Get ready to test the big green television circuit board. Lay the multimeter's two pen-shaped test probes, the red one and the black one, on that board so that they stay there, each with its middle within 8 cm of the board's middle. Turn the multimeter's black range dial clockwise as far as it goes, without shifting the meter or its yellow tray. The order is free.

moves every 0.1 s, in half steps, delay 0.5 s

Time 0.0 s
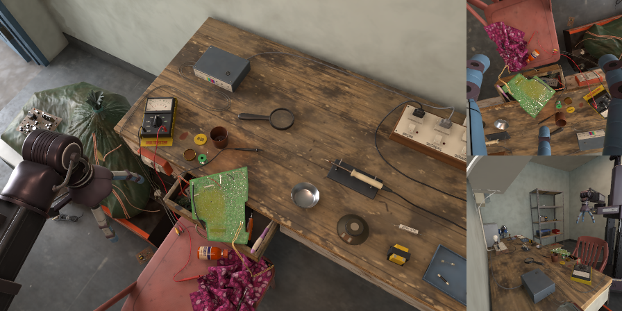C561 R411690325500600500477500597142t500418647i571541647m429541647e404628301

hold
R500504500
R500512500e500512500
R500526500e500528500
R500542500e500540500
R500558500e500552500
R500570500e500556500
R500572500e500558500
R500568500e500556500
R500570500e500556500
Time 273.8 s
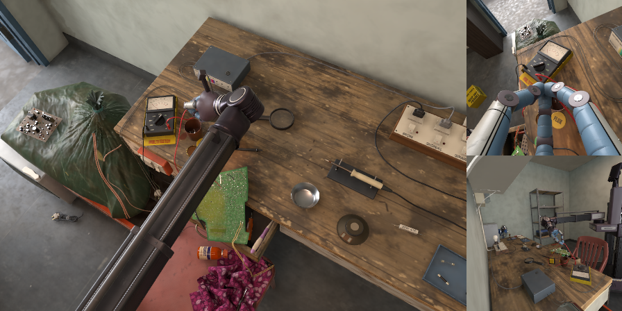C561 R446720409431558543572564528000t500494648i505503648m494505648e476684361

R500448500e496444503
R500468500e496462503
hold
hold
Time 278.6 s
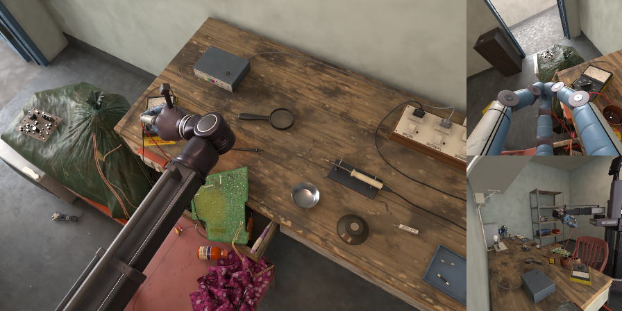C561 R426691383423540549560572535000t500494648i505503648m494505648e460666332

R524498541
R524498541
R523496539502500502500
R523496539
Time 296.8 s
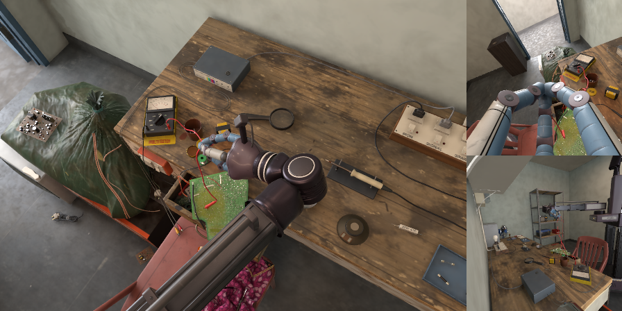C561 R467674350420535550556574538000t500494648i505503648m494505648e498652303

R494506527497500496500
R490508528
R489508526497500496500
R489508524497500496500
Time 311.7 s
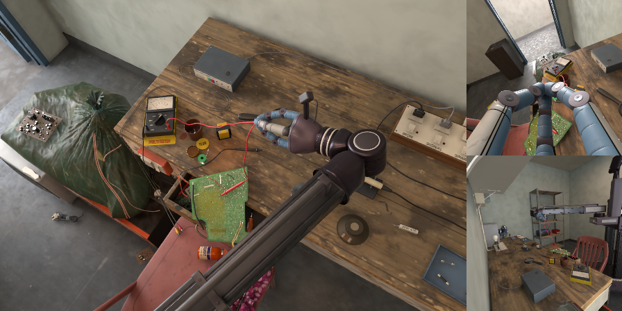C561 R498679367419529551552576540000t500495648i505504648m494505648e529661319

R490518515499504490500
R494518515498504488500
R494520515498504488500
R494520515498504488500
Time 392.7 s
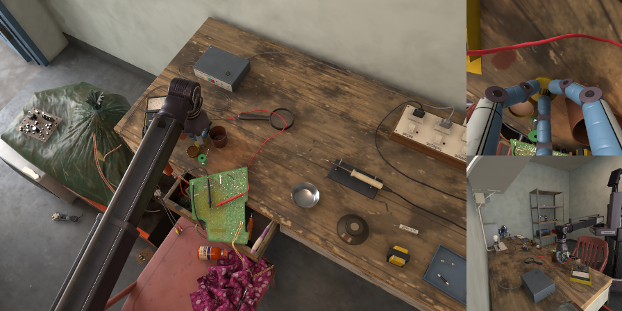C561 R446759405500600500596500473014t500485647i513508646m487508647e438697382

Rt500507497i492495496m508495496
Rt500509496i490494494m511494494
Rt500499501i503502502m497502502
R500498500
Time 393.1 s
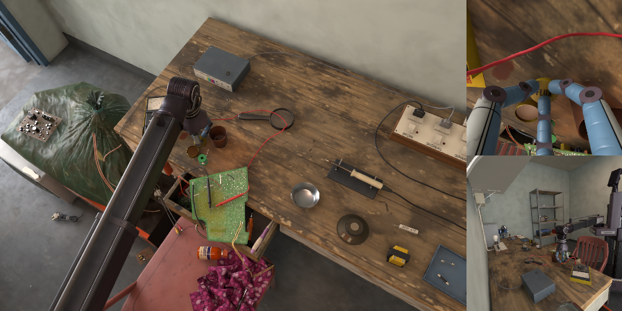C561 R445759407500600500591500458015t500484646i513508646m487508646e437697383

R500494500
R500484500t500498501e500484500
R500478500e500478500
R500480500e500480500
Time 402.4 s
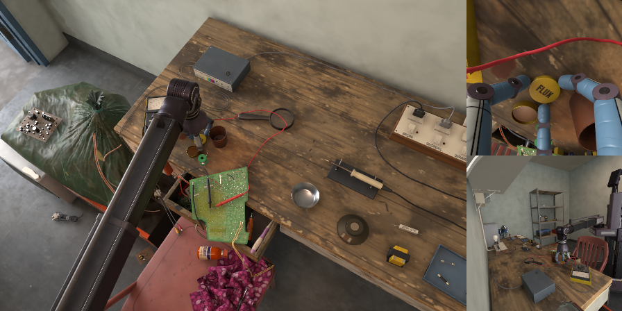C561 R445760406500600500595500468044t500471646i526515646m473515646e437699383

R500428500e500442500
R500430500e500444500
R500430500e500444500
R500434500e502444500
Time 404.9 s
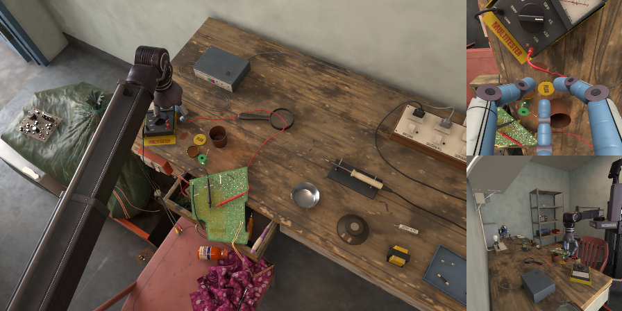C561 R430736415502600499588498548026t500479646i518511647m481511646e422675391

R454500518498434498500
R466500515498448498500
R475500509498464500500
R486500504500480500500
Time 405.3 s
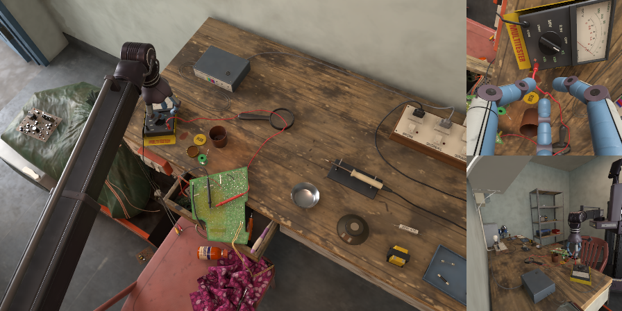C561 R421736419503600499557499582026t500479647i518510647m482511647e414675395

hold
hold
hold
hold
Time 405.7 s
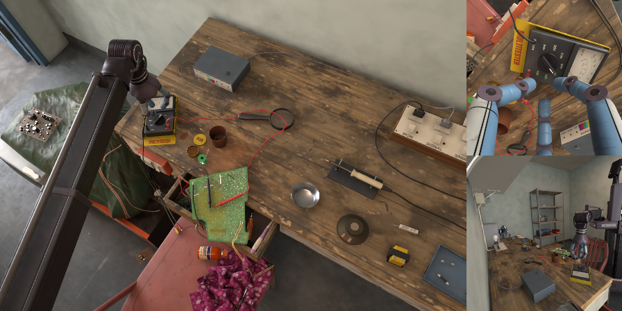C561 R413736422505600500520500598026t500479647i518510647m482511647e406675398

hold
R500504500
R500518500e500518502
R500536500e500536502
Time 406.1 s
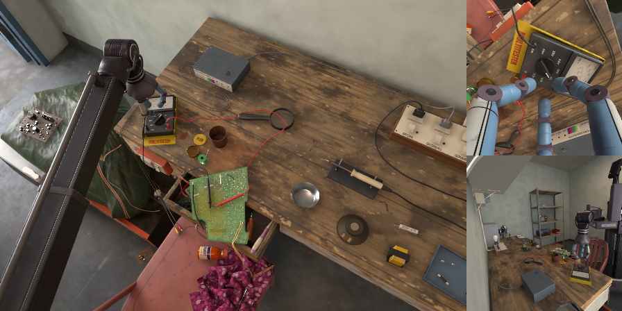C561 R411736423505600500511500599026t500479647i518510647m482511647e404675398

R500550500e500550502
R500552500e500552502
R500542500e500542502
hold
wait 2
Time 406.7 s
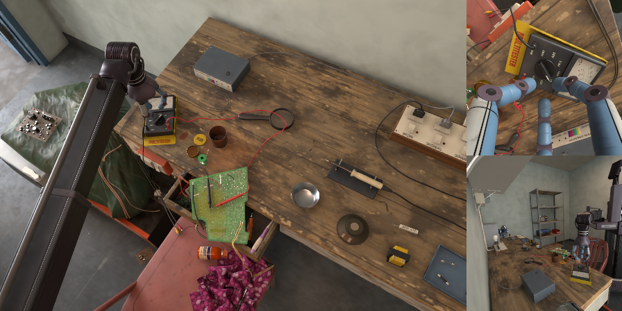C561 R411740423505600500511500599026t500479647i518510647m482511647e404677398

hold
R501500494498504500500
R503500490496506501500
R503500492496506501500
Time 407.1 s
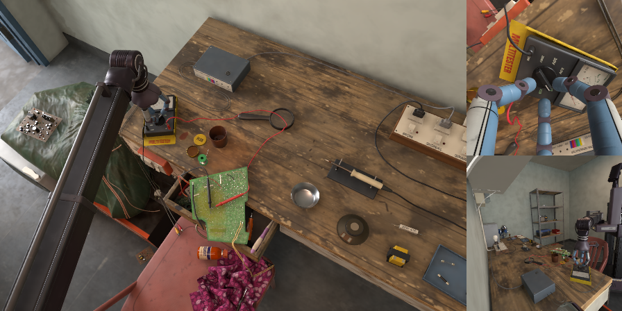C561 R411746423505600500511500599026t500479647i518510647m482511647e404685398

R501500496
hold
hold
hold
hold
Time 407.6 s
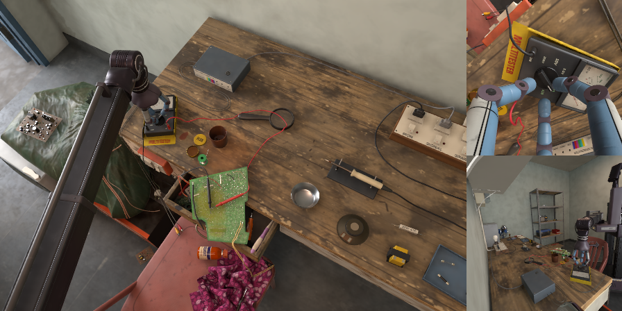C561 R411746422504600498513501599026t500479647i518510647m482511647e404685398

R500502500
R500504500
R500508500
R500508500
R500508500
R500510500
R500510498
R500512498
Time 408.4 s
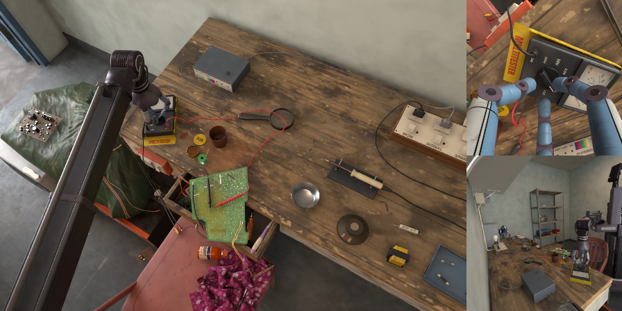C561 R412747422504600498514502599026t500479647i518510647m482511647e405685398

R500512500
R500512500
R500512500
R500512500
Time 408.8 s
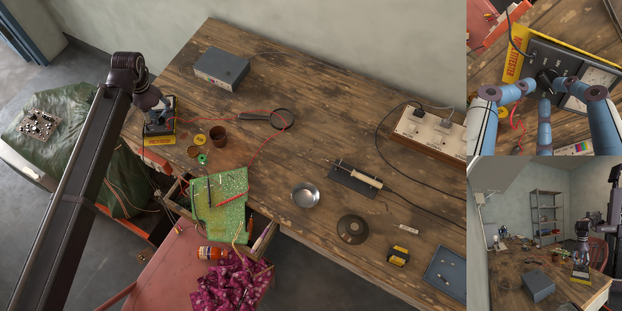C561 R412748422504600498514502599026t500479647i518510647m482511647e405687398

R500512500
R502510500
R502498500e500498500
hold
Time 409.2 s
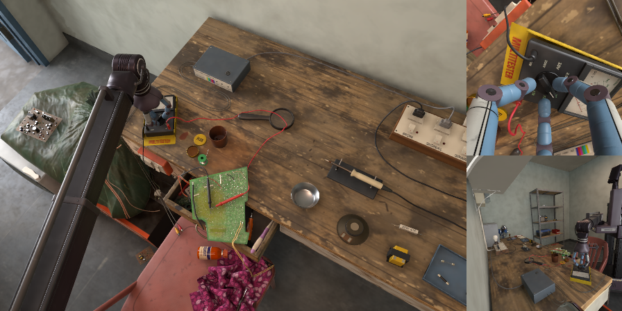C561 R411750422504600498514502599026t500479647i518510647m482511647e405689398

R502496500
Ri501501501
hold
R500500500t500503500i497499500m502498500
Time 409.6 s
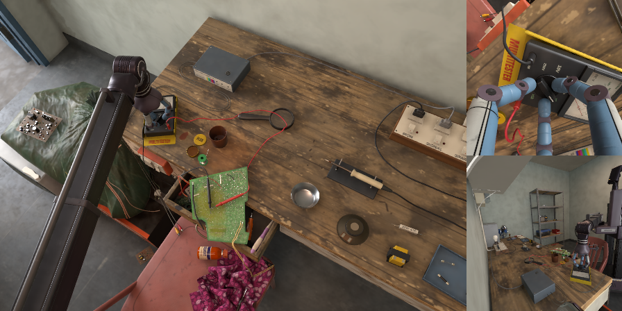C561 R411752422504600498514501599025t500479647i517510646m482511647e404691399

Rt500505500i495498500m504497500
Rt500505500m504497500
Rt500505500i495497500m505498500
Rt500505500i495497500m505498500
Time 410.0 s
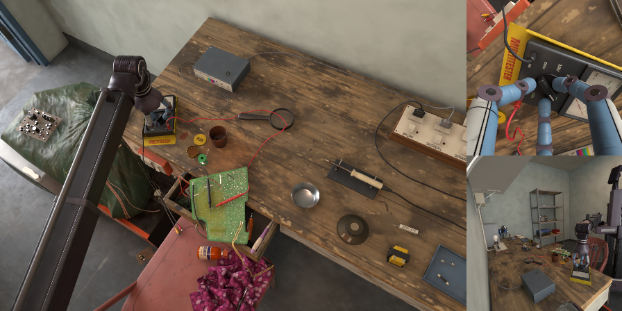C561 R411751422504600498514501599026t500479647i518510647m482511647e405690398

R502500500500502502500t500505500i495497500m505497500
R502500500501502506500t500506500i499500500m505497500
R504502499503500508500t500507499i500500499m501500499
R502502500505502507500t500507499
R500500500504510503500t500504498i495497498m504498498
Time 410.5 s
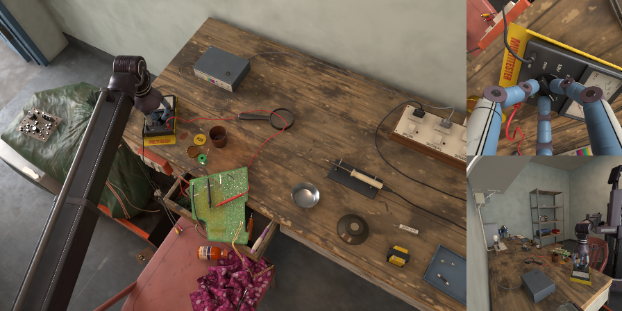C561 R411751422504600498514502599016t500484647i514508647m486508647e405690398

R500500502502520502500t500506496i490494495m509495496
R498500502500536500500t500510494i484491492m514492493
R498500500500548500500t500512493i483490490m514493492
R498500498500564500500t500511494i483490491
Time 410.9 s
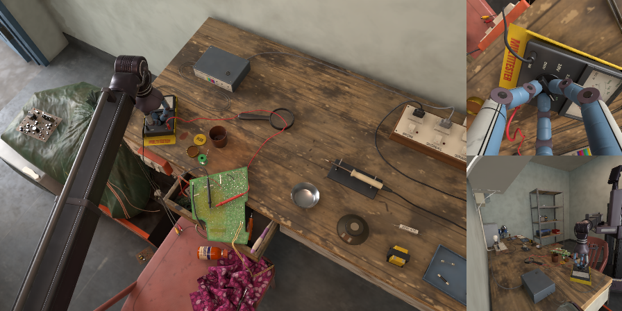C561 R412751422502600498515501599009t500489648i513508648m490505647e406690398

R497500496500574500500
R498500498500582500500
R498500498500586500500
R498500498500588500500
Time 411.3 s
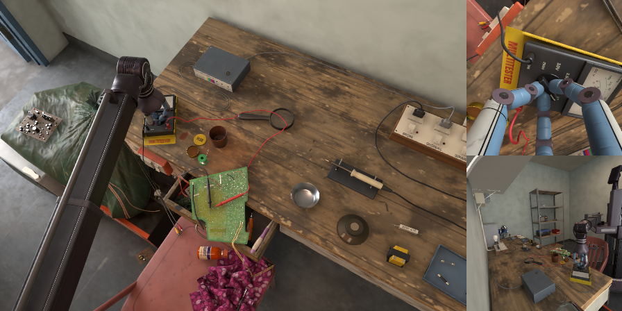C561 R412752422500600500524500597005t500491647i513508647m493503645e407690397

R498500498500588500500
R498500498500582500500
R498500498500576500500
R498500498500564500500
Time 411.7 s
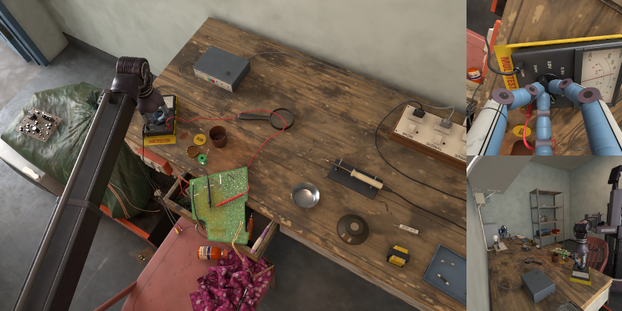C561 R411752422500600500561500579004t500492646i513508647m494502645e407690397

R498500500500552500500
R498500500500540500500
R500500500500530500500
R500500500500522500500
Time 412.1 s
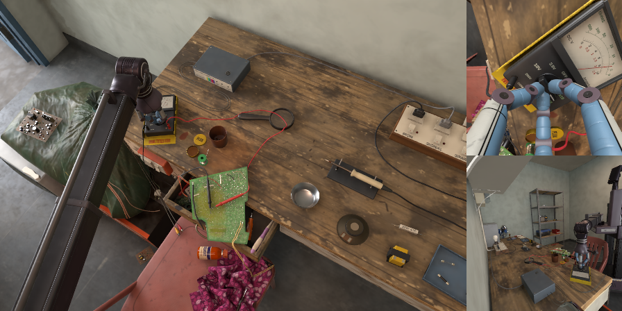C561 R411752422500600500592500540004t500492646i513507647m494502645e406690397

R500500500500514500500
R500500500500508500500
hold
hold
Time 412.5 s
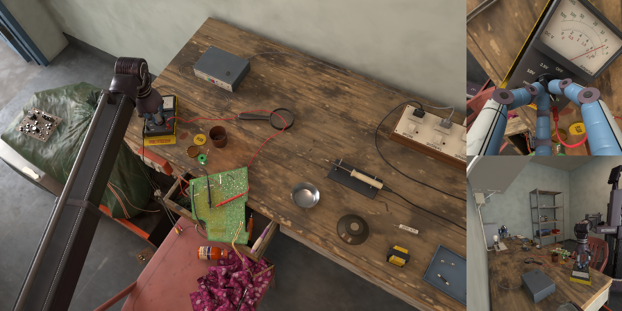C561 R410752422500600500600500507003t500492646i512507647m494502645e406690397

hold
R500500500498502500500
R498500498
R496500497500504500500
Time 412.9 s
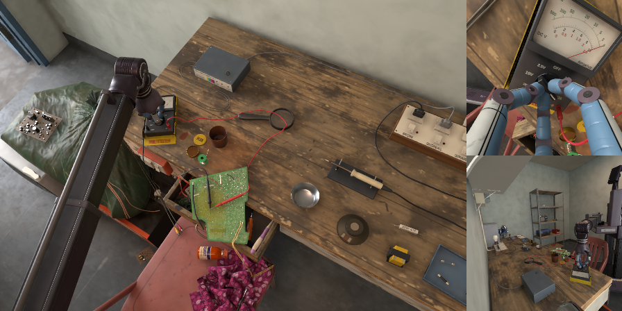C561 R410752421500600500600500497003t500492646i513507647m494502645e406690397

R493500495500506500500
R491500493500506502500
R491500493500508502500
R491500493500508500500
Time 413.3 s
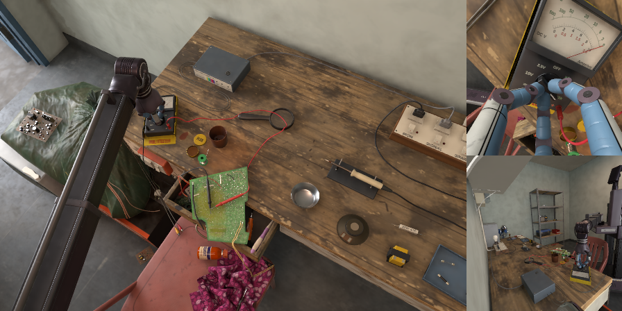C561 R410752421500600500600500496003t500492646i513507647m494502645e406690397

R491500493500508500500
hold
R496500497
hold
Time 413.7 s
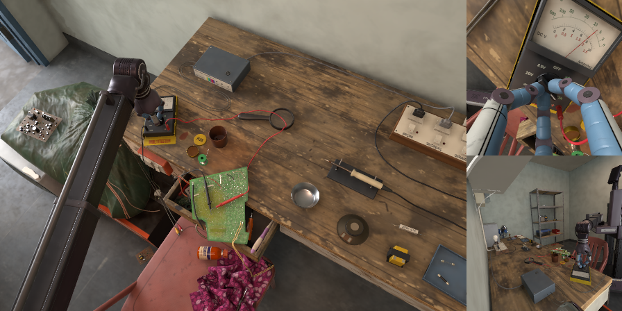C561 R409752421500600500600500493003t500492646i513507647m494502645e405690396

hold
R498500498
hold
Rt500509495i485492491m509496494
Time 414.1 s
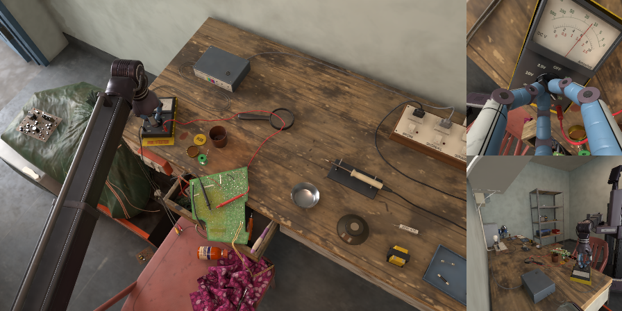C561 R408752420500600501599500489003t500492646i513507647m494502645e404690395

Rt500501498i492496495m502500498
Rt500493500i500500498m493505501
Rt500490501i502502500m490507502
Rt500490501i502502500m490507502
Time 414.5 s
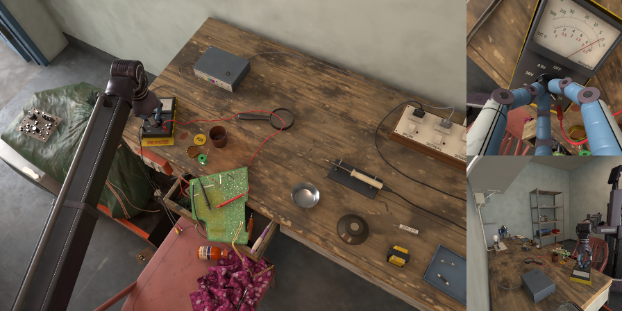C561 R408752420500600501599500489003t500492646i513507647m494502645e403690395

Ri502502500
Rt500499500i501501500m498501501
hold
hold
